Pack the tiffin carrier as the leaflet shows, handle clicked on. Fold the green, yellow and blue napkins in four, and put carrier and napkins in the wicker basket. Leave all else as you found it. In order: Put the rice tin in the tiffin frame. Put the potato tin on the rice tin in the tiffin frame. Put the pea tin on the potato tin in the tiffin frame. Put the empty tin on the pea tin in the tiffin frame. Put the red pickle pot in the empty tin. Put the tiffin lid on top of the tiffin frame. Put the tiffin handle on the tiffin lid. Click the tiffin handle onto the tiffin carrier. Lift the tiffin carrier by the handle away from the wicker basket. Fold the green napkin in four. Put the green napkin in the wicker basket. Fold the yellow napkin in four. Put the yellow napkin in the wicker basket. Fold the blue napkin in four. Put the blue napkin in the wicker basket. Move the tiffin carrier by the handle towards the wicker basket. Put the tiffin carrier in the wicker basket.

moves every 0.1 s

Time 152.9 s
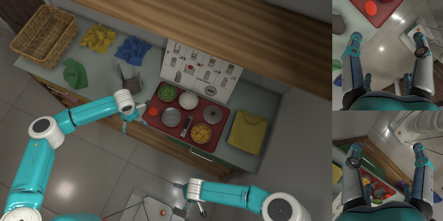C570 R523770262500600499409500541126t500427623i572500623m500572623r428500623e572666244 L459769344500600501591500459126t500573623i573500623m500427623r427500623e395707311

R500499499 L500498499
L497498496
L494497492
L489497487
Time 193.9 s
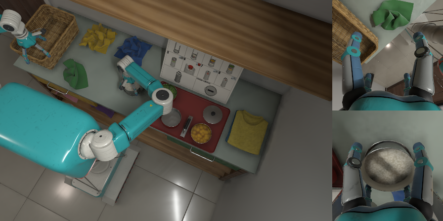C570 R451820414500600500465500594126t500427624i573500623m500572624r427500623e495753358 L339762433500600500591500459126t500573623i573500623m500427623r427500623e270731429

R500493500
R500486500
R499478499
R499471499
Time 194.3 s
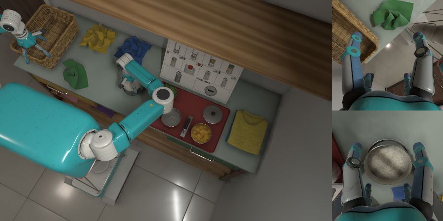C570 R450814414500600500465500594126t500428624i573500623m500572624r427500624e495751358 L339762433500600500591500459126t500573623i573500623m500427623r427500623e270731429

R500463500
R500459500
R499456500
R500455499e501474502
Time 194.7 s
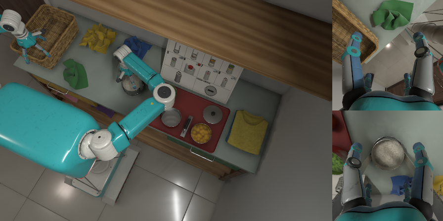C570 R451796414500600500465500594126t500428624i573500623m500572624r427500624e497742358 L339762433500600500591500459126t500573623i573500623m500427623r427500623e270731429

R500455499
R500456499
R500457499
R502458498
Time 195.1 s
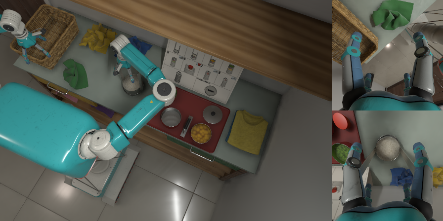C570 R451778414500600500465500594126t500428624i573500623m500572624r427500624e497732358 L339762433500600500591500459126t500573623i573500623m500427623r427500623e270731429

R511470491
R522484482
R530494476
R533497474
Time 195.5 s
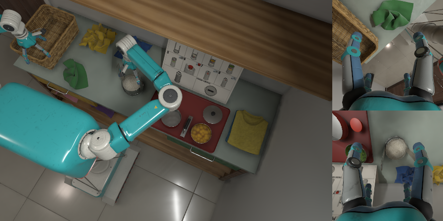C570 R461771406500600500465500594126t500428624i573500623m500572624r427500624e503728350 L339762433500600500591500459126t500573623i573500623m500427623r427500623e269731429

R533499473
R531499474
R520499484499501500500
hold
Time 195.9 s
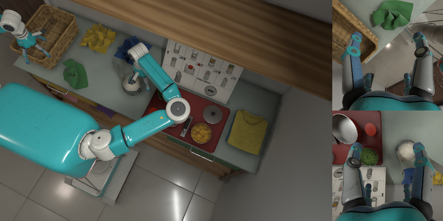C570 R472771397500600500465500594126t500428624i573500623m500572624r427500624e510728337 L339762433500600500591500459126t500573623i573500623m500427623r427500623e269731429

hold
R499498500500500500500
R502499496
R515503486e508496480
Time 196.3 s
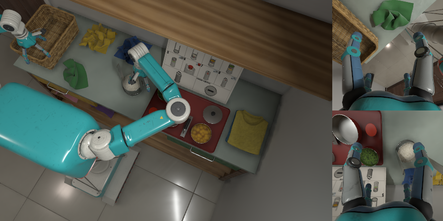C570 R472772397500600500465500594126t500428624i573500623m500572624r427500624e510728337 L339762433500600500591500459126t500573623i573500623m500427623r427500623e269731429

R529507476
R536509471
R537509470
R536509471
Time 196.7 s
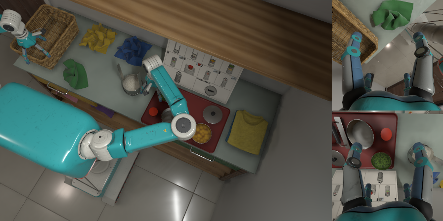C570 R488776384500600500466500594126t500428624i573500623m500572624r427500624e515727320 L339762433500600500591500459126t500573623i573500623m500427623r427500623e270731429

R536509471
R536510470
R536510470
R536509471
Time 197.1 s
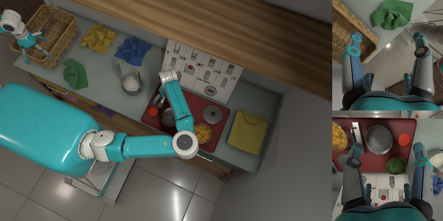C570 R503781372500600500466500594126t500428624i573500623m500572624r427500624e516724302 L339762433500600500591500459126t500573623i573500623m500427623r427500623e270731429

R536509471
R536509470
R537509470
R536509471
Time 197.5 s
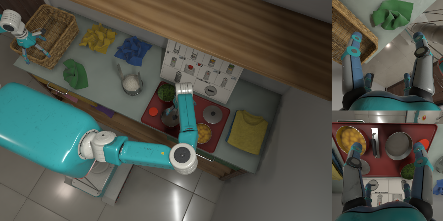C570 R519785359500600500466500594126t500428624i573500623m500572624r427500624e514720289 L339762433500600500591500459126t500573623i573500623m500427623r427500623e270731429

R536509471
R536509471
R535510471
R532515473
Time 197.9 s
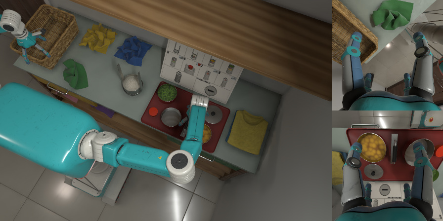C570 R534790347500600500466500594126t500428624i573500623m500572624r427500624e511717281 L339762433500600500591500459126t500573623i573500623m500427623r427500623e269731429

R528521477
R520525482
R514527487500499500500
R509525491
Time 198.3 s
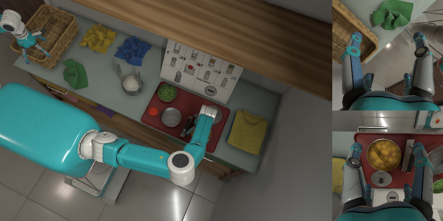C570 R543802339499600500465499594126t500428624i573500623m500572624r427500624e511719281 L339762433500600500591500459126t500573623i573500623m500427623r427500623e269731429

R506522494
R504516495
R503511496
R502505498
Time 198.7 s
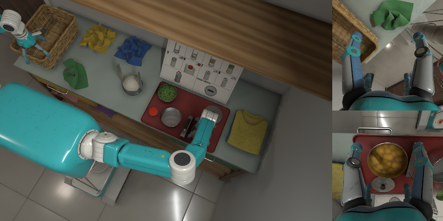C570 R544809338499600500465499594126t500428624i573500623m500572624r427500624e512722282 L339762433500600500591500459126t500573623i573500623m500427623r427500623e269731429

hold
hold
hold
R500503499
R500508499500500499500
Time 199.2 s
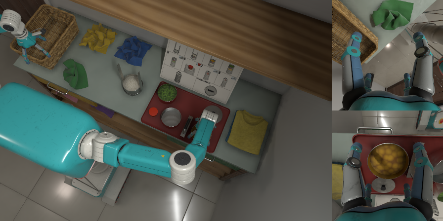C570 R545810338500600500465499594126t500428624i573500623m500572624r427500624e512722282 L339762433500600500591500459126t500573623i573500623m500427623r427500623e269731429

R500514500499500499500
R500517500
R501517500
R500515499e503506507
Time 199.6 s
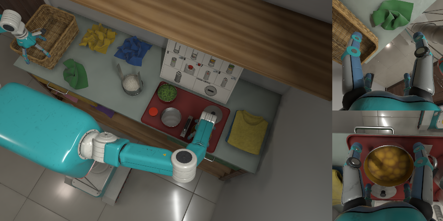C570 R545818338500600499465501594126t500428624i573500623m500572624r427500624e514726284 L339762433500600500591500459126t500573623i573500623m500427623r427500623e269731429

R499512499
R499507500
R500504500
hold
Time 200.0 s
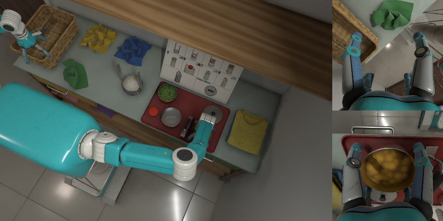C570 R545821338500600500465500594126t500428624i573500623m500572624r427500624e514728285 L339762433500600500591500459126t500573623i573500623m500427623r427500623e269731429

hold
hold
Rt500505500i495500500m500496500r505500500
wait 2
Rt500503499i497500499m500497499r503500499
Rt500503499i496500499m500497499r503500499
Rt500503500i496500500m500496500r504500500
Rt500503500i495500500m500496500r504500500
Rt500503500i495500500m500495500r505500500
Rt500503500i495500500
Rt500503500i501500500m500496500r504500500
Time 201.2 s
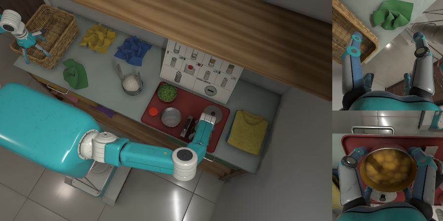C570 R545821338500600500465501594110t500438623i561500623m500562623r439500623e514728285 L339762433500600500591500459126t500573623i573500623m500427623r427500623e269731429

Rt500503500i501500500m500501500r505500500
Rt500503500m500501500
Rt500503500r499500500
R499499499t500503500r499500500
Rt500505501i489500502m500489502r511500501
Rt500513501i476500501m500477501r524500500
Rt500520500i467500499m500466499r533500497
Rm500468499
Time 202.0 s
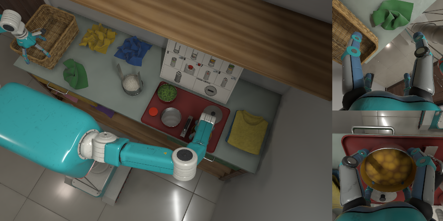C570 R545821338500600500465500594103t500443624i559500623m500560624r443500623e514728285 L339762433500600500591500459126t500573623i573500623m500427623r427500623e269731429

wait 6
R500500500
hold
hold
R500495499
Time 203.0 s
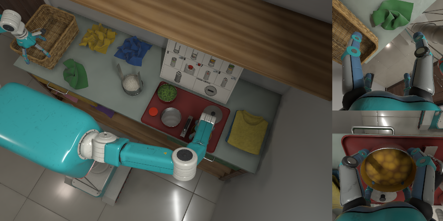C570 R545821338500600500465500594103t500443624i559500623m500559624r443500623e514728285 L339762433500600500591500459126t500573623i573500623m500427623r427500623e269731429

R500488499
R500479500
R499472501
R499465501
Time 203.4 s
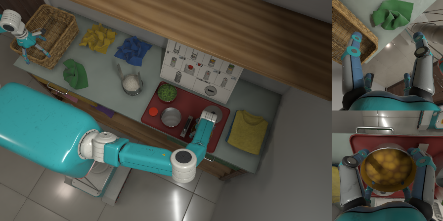C570 R545812338500600500465500594103t500443624i559500624m500559624r443500623e513724283 L339762433500600500591500459126t500573623i573500623m500427623r427500623e269731429

R497463502500501500500
R493464506501501500500
R489468509
R484473514
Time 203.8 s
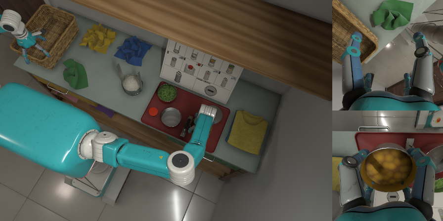C570 R541798341501600500466500594103t500443624i559500624m500559624r443500623e511718281 L339762433500600500591500459126t500573623i573500623m500427623r427500623e269731429

R479478518
R475481522
R473482524
R472482524
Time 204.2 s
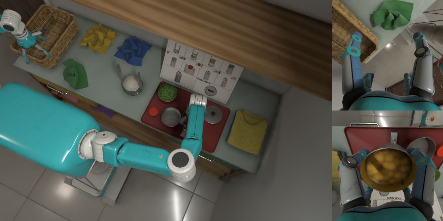C570 R531790351501600500466500594103t500443624i559500624m500559624r443500623e512718283 L339762433500600500591500459126t500573623i573500623m500427623r427500623e269731429

R472482524
R472483524
R473483524
R473482524
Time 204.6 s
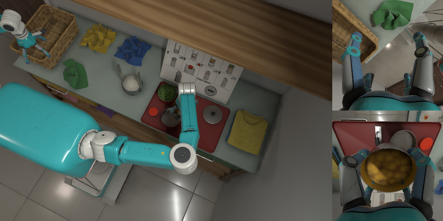C570 R519783362501600500466500594103t500443624i559500624m500559624r443500623e514720289 L339762433500600500591500459126t500573623i573500623m500427623r427500623e269731429

R472482523
R472482523e504504522
R473482523e503502525
R472482524
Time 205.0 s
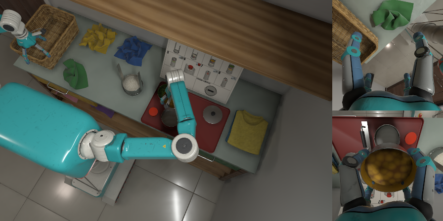C570 R507776372501600500466501594103t500443624i559500624m500559624r443500623e516722299 L339762433500600500591500459126t500573623i573500623m500427623r427500623e269731429

R472483524
R472483523
R472483523
R472484523
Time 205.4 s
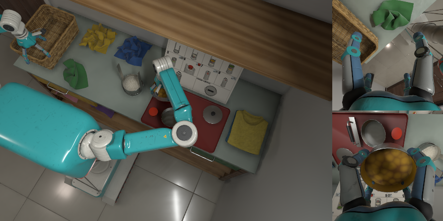C570 R495770383501600500465501594103t500443624i559500624m500559624r443500623e516724312 L339762433500600500591500459126t500573623i573500623m500427623r427500623e269731429

R471486523501500501500
R470488522
R470490521e492498531
R469492521e490499533
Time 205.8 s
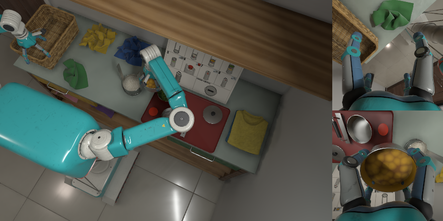C570 R483766393500600500466500594103t500443624i559500624m500559624r443500623e514724326 L339762433500600500591500459126t500573623i573500623m500427623r427500623e270731429

R468494521e488500534
R467496521e487499532
R467498521
R466498520
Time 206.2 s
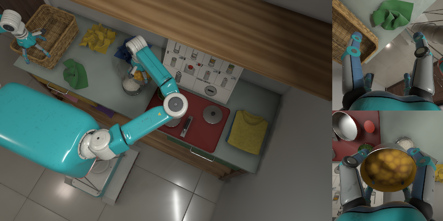C570 R469765403500600500466500594103t500443624i559500624m500559624r443500623e508724341 L339762433500600500591500459126t500573623i573500623m500427623r427500623e269731429

R466498519
R469498518
R474498516
R479498512
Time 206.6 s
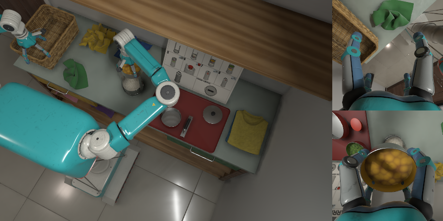C570 R456765410500600500465500594103t500443624i559500624m500559624r443500623e501724353 L339762433500600500591500459126t500573623i573500623m500427623r427500623e270731429

R482498509
R486498507i470499499r532499498
R490498505
R495498502
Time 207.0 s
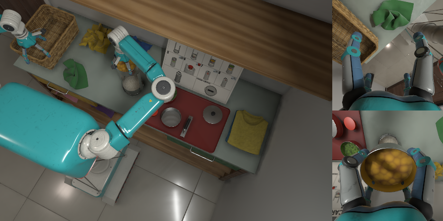C570 R451765414500600500465500594103t500443624i559500623m500559624r443500623e496725358 L339762433500600500591500459126t500573623i573500623m500427623r427500623e270731429

hold
hold
hold
hold
hold
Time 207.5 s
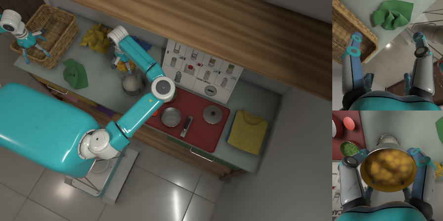C570 R451765414500600500465500594103t500443624i559500623m500559624r443500623e496725358 L339762433500600500591500459126t500573623i573500623m500427623r427500623e270731429

hold
hold
R499499498500500499500i469499499r532499498
R499501498i469499499r532499498
R499504499i469499499r532499497
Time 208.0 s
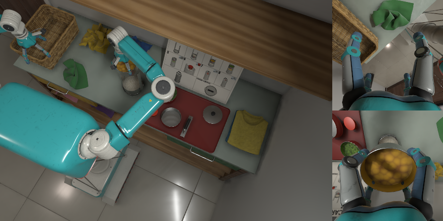C570 R451766413501600500465500594103t500443624i559500623m500559624r443500624e496725358 L339762433500600500591500459126t500573623i573500623m500427623r427500623e269731429

R499507499i469499499r532499497
R499509499i469499499r532499497
R500510499i469499499r532499497
R500512499i469499499r532499497
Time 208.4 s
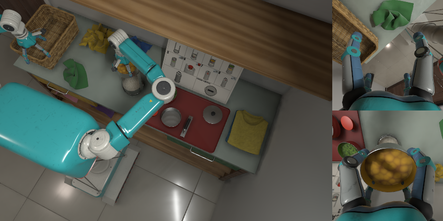C570 R451771413501600500465500594103t500443624i559500624m500559624r443500624e496727358 L339762433500600500591500459126t500573623i573500623m500427623r427500623e269731429

R500515499i469499499r532499497
R500518499i469499499r532499497
R499519498i469499499r532499497
R499522498i469499499r532499497
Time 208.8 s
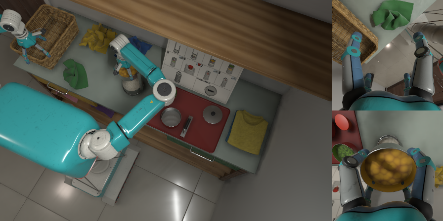C570 R451780413501600500465500594103t500443624i559500624m500559624r443500624e497732358 L339762433500600500591500459126t500573623i573500623m500427623r427500623e269731429

R499523499i469499499r532499497
R500524499i469498499r532499497e500511500
R500524499i469498499r532499497e499510501
R500524499i469498499r532498497
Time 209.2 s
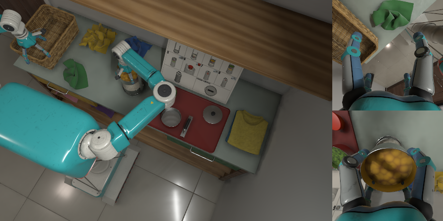C570 R451792413501600500466500594103t500443624i559500624m500559624r443500624e497737358 L339762433500600500591500459126t500573623i573500623m500427623r427500623e269731429

R500524499i469498499r532498497
R500522499i469498499r532498497
R500519499i469498499r532498497
R499515499i469498499r532498497
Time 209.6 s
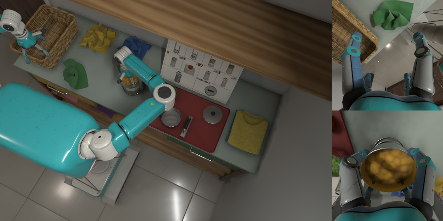C570 R451802413500600500466500594103t500443624i559500624m500559624r443500624e497743358 L339762433500600500591500459126t500573623i573500623m500427623r427500623e270731429

R499511499i469498499r532498497
R499508499i469498499r532498497
R500505499i469498499r532498497
R500502500i469498499m500470499r532498497
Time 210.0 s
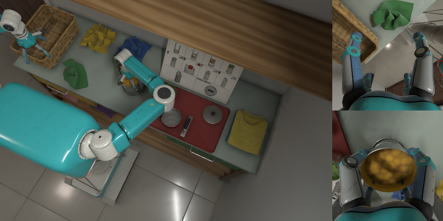C570 R451806413500600500466500594103t500443624i559500624m500559624r443500624e497746358 L339762433500600500591500459126t500573623i573500623m500427623r427500623e270731429

Ri469498499r532498497
Ri469498499r532498497
Ri469498499r532498497
Ri469498499r532498497
R500500499i469498499r532498497
R500503500500499500500i469498499r532498497
